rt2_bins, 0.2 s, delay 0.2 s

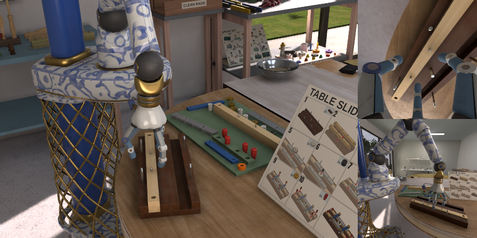R 368 -327 836, -6 -4 -100, 84 53 -7, 88, tips 0 -43 147, 48 29 147, -48 29 147. Base. Camera 937 -1207 1426, -43 80 -42, 89 45 -4

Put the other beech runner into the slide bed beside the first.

0 128 128 128 128 128 128 84 128 128 128 125 126 128 131 126 128 128 128 128
